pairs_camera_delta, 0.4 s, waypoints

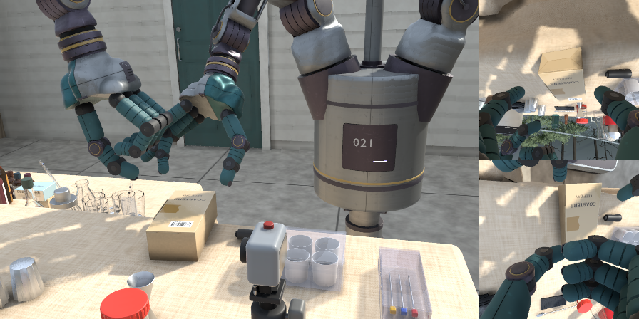R -227 15 891, 29 92 25, 93 -23 -27, 0, tips 0 0 232, 37 17 173, 0 18 173, -37 17 173. L -104 21 1006, -24 95 -22, 92 15 -37, 136, tips 0 84 232, 37 -164 207, 0 -80 235, -37 -164 207. Camera 470, -5 -94 -33

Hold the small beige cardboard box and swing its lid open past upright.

R: position x=+2 y=+29 z=+5 thumb thumb_x=+0 thumb_y=+0 thumb_z=+0 index index_x=+0 index_y=+0 index_z=+0 middle middle_x=+0 middle_y=+1 middle_z=+0 ring ring_x=+0 ring_y=+0 ring_z=+0 | L: position x=-3 y=+43 z=-4 grip=-12 thumb thumb_x=+0 thumb_y=-5 thumb_z=+0 index index_x=+0 index_y=-1 index_z=+0 middle middle_x=+0 middle_y=+7 middle_z=+0 ring ring_x=+0 ring_y=+0 ring_z=+0
